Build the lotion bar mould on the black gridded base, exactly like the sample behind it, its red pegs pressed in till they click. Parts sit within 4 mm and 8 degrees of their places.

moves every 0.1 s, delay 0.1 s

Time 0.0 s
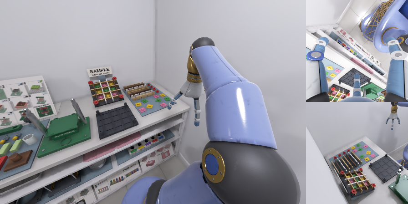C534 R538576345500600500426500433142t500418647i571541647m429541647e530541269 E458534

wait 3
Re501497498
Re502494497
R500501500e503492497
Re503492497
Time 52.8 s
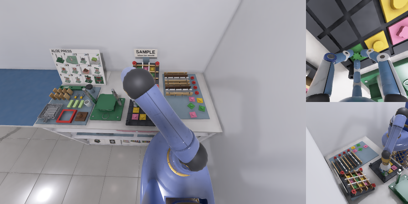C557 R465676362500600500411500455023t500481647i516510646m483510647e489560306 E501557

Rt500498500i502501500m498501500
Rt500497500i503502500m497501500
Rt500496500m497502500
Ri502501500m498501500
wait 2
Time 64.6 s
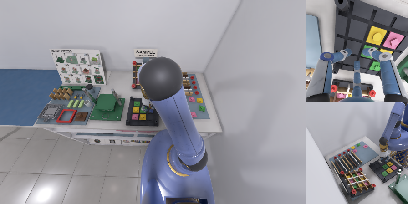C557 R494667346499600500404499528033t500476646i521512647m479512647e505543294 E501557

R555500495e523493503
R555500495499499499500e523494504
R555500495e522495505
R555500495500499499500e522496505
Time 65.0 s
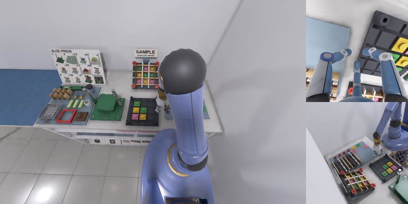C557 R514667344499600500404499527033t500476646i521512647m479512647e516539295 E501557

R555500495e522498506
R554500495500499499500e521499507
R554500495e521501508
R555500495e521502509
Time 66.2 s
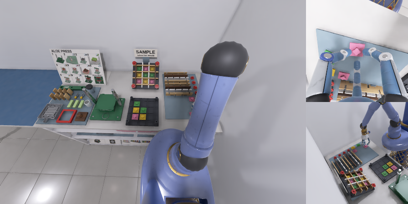C557 R576673339500600500403500525033t500476646i521512647m479512647e543543308 E501557

hold
hold
hold
hold
R499504500
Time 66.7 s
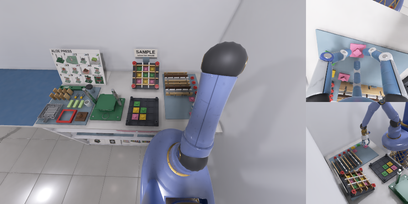C557 R577673339500600500403500525033t500476646i521512647m479512647e543543309 E501557

R499508500
R500510501
R500510500
R500508500
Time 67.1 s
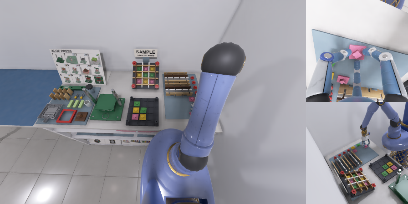C557 R576677339500600500403500525033t500476646i521512647m479512647e544545311 E501557

R500504500e499503504
hold
hold
R500501500
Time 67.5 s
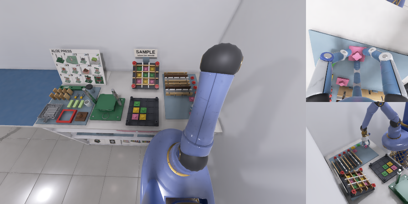C557 R576678339500600500403500525033t500476646i521512647m479512647e545546313 E501557

hold
R500500500t500502500i497499500m503498500
Rt500504500i495498500m505497500
Rt500504500
Rt500504500i496497500m505497500
Rt500504500i496497500m505497500
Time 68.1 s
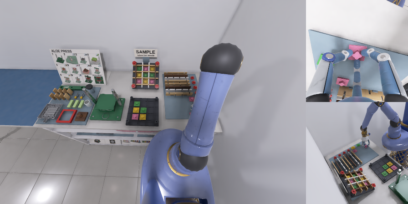C557 R576678339500600500403500525024t500480646i517510647m483510647e545546313 E501557

Rt500502500i496497500m502498500
Rt500502499i497498498m503498498
Rt500505498i493496496m507496496
hold
Rt500503499i496498498m505497498
hold
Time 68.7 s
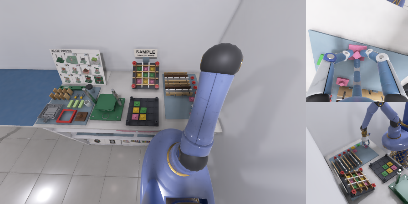C557 R576679339500600500403500525020t500481647i515509646m485509647e545546313 E501557

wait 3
R499494500
R496488499
R486482498
R474479498
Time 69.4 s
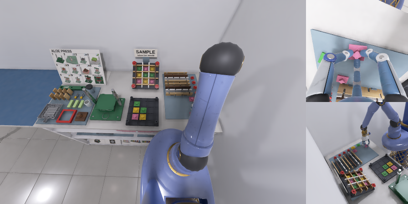C557 R575675339500600500403500525020t500481647i515509646m485509647e543544310 E501557

R461485497500502500500
R452493497500503500500t500504498m505496497
R448498497500504501500t500505498i495497498m506496497
R446500496500505501500e475496487
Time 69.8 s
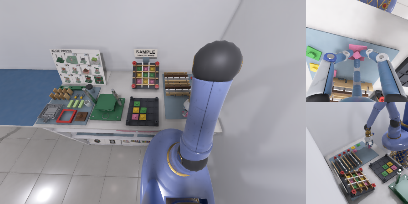C557 R557670338501600501404500528020t500481647i515509646m485509647e534539301 E501557

R447500496499505501500t500505498
R447500496500505501500
R447500496500505501500
R447499495500505501500
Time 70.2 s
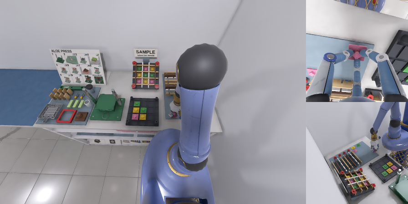C557 R534670336501600500406500535020t500481647i515509646m485509647e523538296 E501557

R446499496500505501500
R447500496500504501500e475503489
R448501496500503501500
R450501497
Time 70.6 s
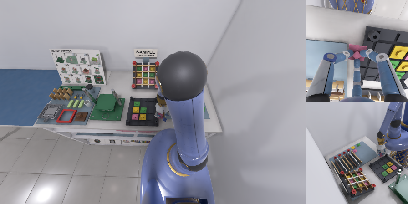C557 R514670334501600500409501541019t500481647i515509646m485509647e513538290 E501557

R459505497
R469510497
R482511499
R492509500
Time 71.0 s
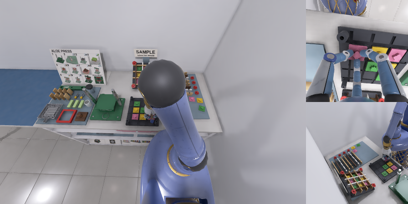C557 R496672332501600500409501542019t500481647i515509646m485509647e504541289 E501557

R498505500t500504498i496498498m505496498
Ri497499499m504496498
hold
hold
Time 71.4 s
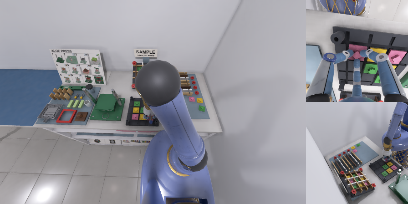C557 R494675332500600500409500542020t500481646i515509646m485508647e502543290 E501557

Ri497498499
hold
hold
R500500502500498500500
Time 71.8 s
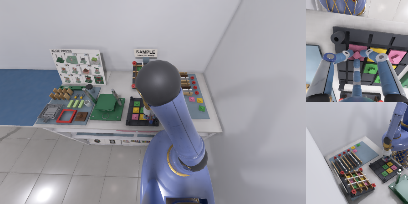C557 R494675332500600500409500542020t500481646i515509647m485508647e502543290 E501557

R500501503500496500500i497497498
R500502502m505496497
R500502501
Ri496498498
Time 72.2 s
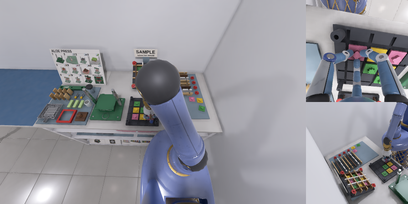C557 R494676333500600500408500539020t500481646i515508646m485508647e502543291 E501557

R500501500
hold
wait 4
Rt500502499i498499499m503498499
Rt500499500i499500500m501500500
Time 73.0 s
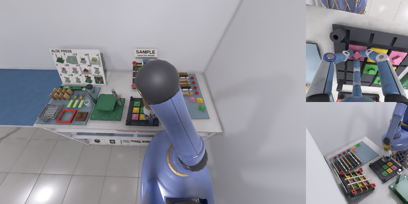C557 R494676333500600500408500539020t500481646i515508646m485508647e502543292 E501557

Ri501500500m499500500
Rt500499500i502501500m498501500
Rt500498500i502501500
Rt500497500i503502500m498501500
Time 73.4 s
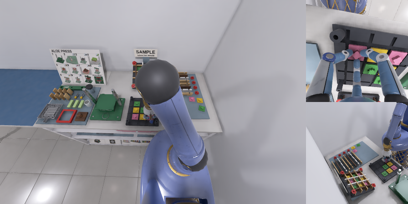C557 R493676333500600500408500539023t500479647i516509646m483509647e502543292 E501557

Rt500497500i504503500m496503500
hold
hold
hold
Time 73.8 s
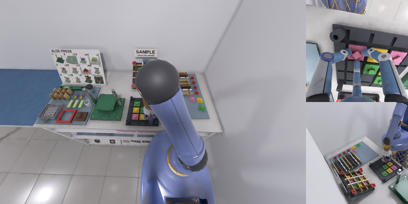C557 R493676333500600500408500539030t500476647i520512646m480511647e502543292 E501557

R500497500i501500500
R501491500
R508484504
R520479509
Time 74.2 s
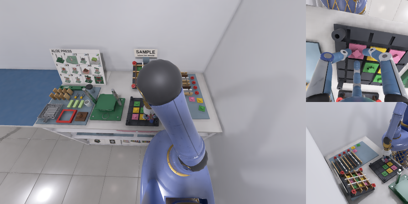C557 R494673333500600500408500539032t500476647i521512646m479512647e503543291 E501557

R533481515500497500500
R543489520500493500500e517497509
R548496524500490499500e515501517
R550500524500487499500e517503521
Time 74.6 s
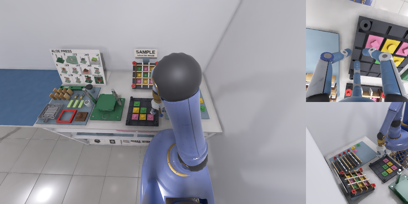C557 R509667340499600500405499532032t500476647i521512647m479512647e511539291 E501557

R550500524500484499500
R550500524500482499500
R550500524500482499500
R550500524500482499500
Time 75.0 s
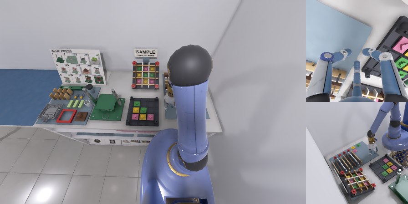C557 R531667351499600500400499508032t500476647i521512647m479512647e519541300 E501557

R550500524500482499500
R550500524501482499500e521510521
R550500523501483499500e521511520
R549499523501485499500e523512520
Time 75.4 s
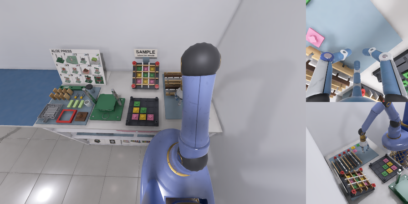C557 R552667362500600500402500481032t500476647i521512647m479512647e529544310 E501557

R549500523500489500500e524514520
R548501523500493500500
R543505521501496499500
R534511516501498499500
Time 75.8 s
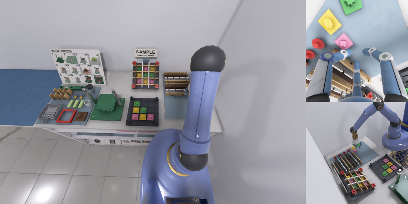C557 R571667371499600499405499467032t500476647i521512647m479512647e540551319 E501557

R522514511
R511513505
R503509501
hold
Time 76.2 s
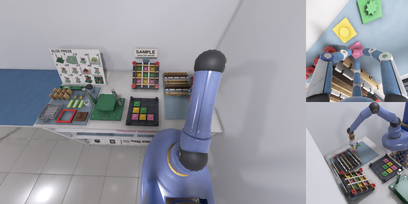C557 R582673376500600499406500466032t500476647i521512646m479512647e547558325 E501557

hold
hold
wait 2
R500504500
R500508501
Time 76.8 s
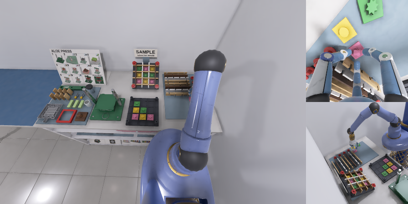C557 R582673376500600500406500466032t500476647i521512647m479512647e547558326 E501557

R499510501
R499509500
R500507500
R501504500
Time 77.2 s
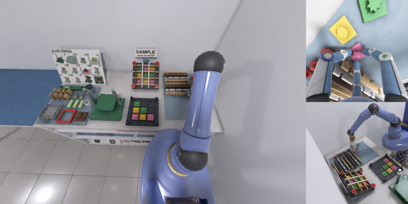C557 R581677377500600500406500466032t500476647i521512647m479512647e548560327 E501557

R500502500
hold
hold
hold
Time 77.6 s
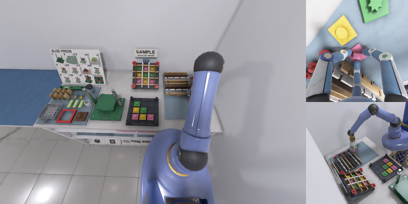C557 R581679377500600500406500466032t500476647i521512646m479512647e548560328 E501557

Rt500505500i496498500m505497500
hold
Rt500505500i496498500m505497500
Rt500505500i496498500m505497500
Rt500505500i496498500m505497500
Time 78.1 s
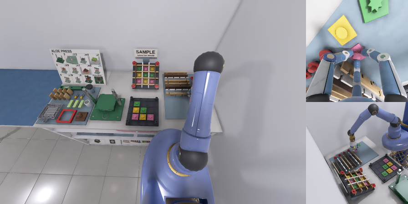C557 R581679377500600500406500466022t500481647i517510647m484509647e548560328 E501557

Rt500501500i498499500m502499499
Rt500504498i494497497m506496496
Rt500505497i493496496m507496496
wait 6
R500494500
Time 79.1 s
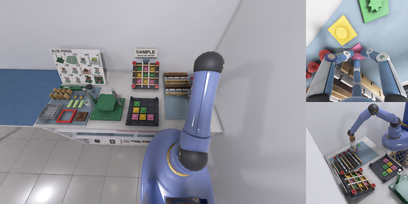C557 R581679377500600500406500466019t500483646i516509646m485508647e548560328 E501557

R499486499
R493476498
R484470498e484483486
R468476496e477483485
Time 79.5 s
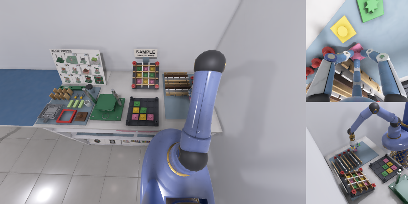C557 R581674376500600500406500466019t500483646i516509646m485508647e546557325 E501557

R454487494e474485485
R447495493e474488486
R446498493e474491488
R446500493
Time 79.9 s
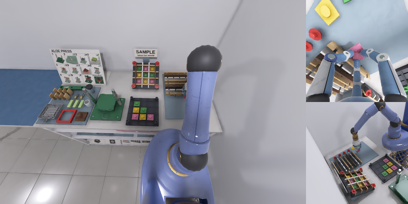C557 R563666374500600500406501466019t500483646i516509646m485508647e536550318 E501557

R446500493500499501500
R446500493
R447500493
R447500492499499500500e475498490
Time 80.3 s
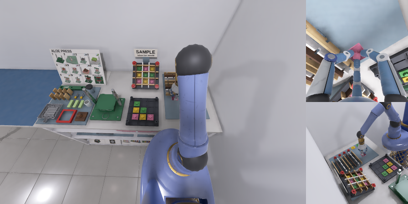C557 R539666370500600501406500465019t500483646i516509646m485508647e525547313 E501557

R446499492e474500490
R446500493
R447500493
R446500493500499501500
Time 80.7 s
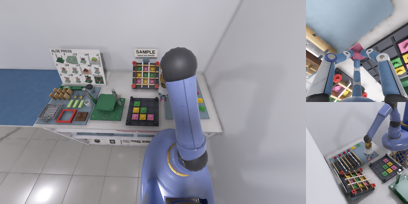C557 R516666367501600500407501464019t500483646i516509646m485508647e515547309 E501557

R446500493
R447502493e476507493
R451506493i495496497e475509495
R462514494
